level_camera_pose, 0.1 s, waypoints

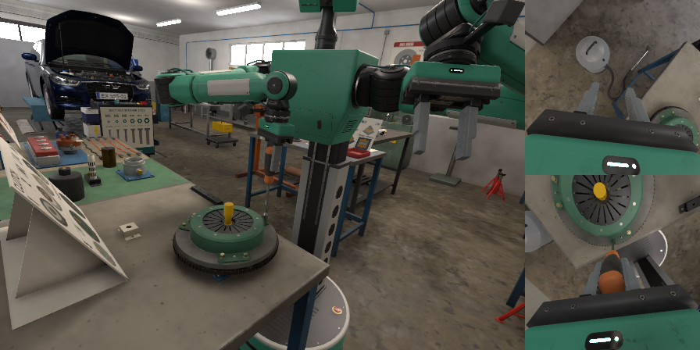R 42 207 692, -2 100 0, -47 -1 88, 29. L 262 61 363, -12 88 -46, -97 0 26, 45. Base. Camera 445, 3 33 94, 100 -9 0
R510552423498600500453499588029 L566515341488588454403500526045 B500500500

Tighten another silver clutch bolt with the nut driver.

R510551423499600500494500600000 L566516341 B500500501
